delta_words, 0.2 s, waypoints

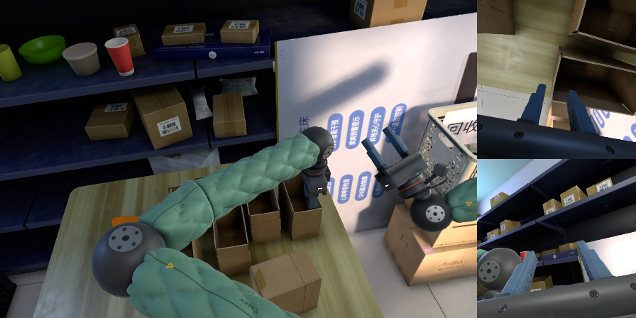R 291 560 629, -45 -50 74, 85 0 52, 62. L 139 771 623, 0 100 0, -14 0 99, 33. Camera 979, -6 69 72, 100 9 0

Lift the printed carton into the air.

R up 1 L down 31 tipaway 0
